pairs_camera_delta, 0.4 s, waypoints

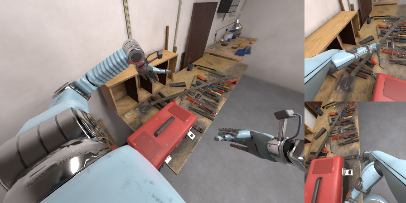R 272 138 415, -84 16 52, 54 10 84, 108, tips 16 23 126, 27 183 112, 6 192 117, -14 184 111, -40 174 81. L 23 -93 588, 36 87 33, -8 38 -92, 97, tips 110 -75 71, 27 -184 111, 5 -192 117, -15 -186 109, -42 -176 76. Camera 685, 0 -71 -71

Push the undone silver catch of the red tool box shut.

R: position x=+1 y=+46 z=+44 rotation rx=+4.0 ry=-4.9 rz=+15.3 index index_x=+0 index_y=+0 index_z=+0 middle middle_x=+0 middle_y=+0 middle_z=+0 ring ring_x=+0 ring_y=+0 ring_z=+0 little little_x=+0 little_y=+0 little_z=+0 | L: position x=+23 y=+39 z=+31 rotation rx=-8.7 ry=-5.8 rz=-11.0 grip=+1 thumb thumb_x=+0 thumb_y=+1 thumb_z=+0 index index_x=+0 index_y=+0 index_z=+0 middle middle_x=+0 middle_y=+0 middle_z=+0 ring ring_x=+0 ring_y=+0 ring_z=+0 little little_x=+0 little_y=+0 little_z=+0
